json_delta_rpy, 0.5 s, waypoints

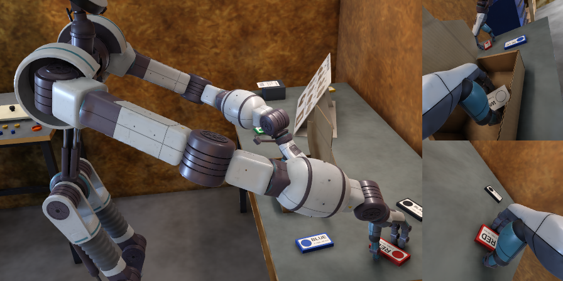R 943 -345 21, 8 -10 -99, 82 58 1, 75, tips 21 10 153, 30 106 155, 5 106 155. L 729 -8 24, 0 -1 -100, -69 72 -1, 66, tips 21 -14 153, 30 -101 154, 6 -101 155. Base. Camera 487 -1345 946, -4 88 -47, 100 0 -7

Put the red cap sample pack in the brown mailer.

{"right": {"position": {"x": 0.3, "y": -0.1, "z": 0.1}, "rotation": {"roll": -0.2, "pitch": -0.1, "yaw": 0.5}, "grip": 0.54, "thumb": {"thumb_x": 1.0, "thumb_y": 4.9, "thumb_z": 0.0}, "index": {"index_x": 0.2, "index_y": -7.1, "index_z": -0.1}, "middle": {"middle_x": 0.0, "middle_y": -6.8, "middle_z": 0.0}}, "left": {"position": {"x": 0.1, "y": -0.1, "z": 0.0}, "rotation": {"roll": 0.0, "pitch": -0.2, "yaw": -0.1}, "thumb": {"thumb_x": 0.1, "thumb_y": -0.1, "thumb_z": 0.0}, "index": {"index_x": -0.1, "index_y": 0.1, "index_z": 0.0}, "middle": {"middle_x": 0.0, "middle_y": -0.1, "middle_z": -0.1}}, "base": {"forward": 0.1, "left": 0.0, "turn_left": 0.0}}
